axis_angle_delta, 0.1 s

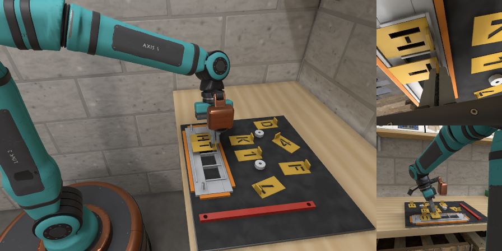R 546 236 52, 14 -35 -93, 94 35 0, 3. Camera 605 -293 507, -21 77 -60, 97 24 -3

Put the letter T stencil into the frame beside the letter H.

position: 0.0 0.1 -0.4; rotation: 0.44 0.90 0.03 0.2; gripper: 0.0
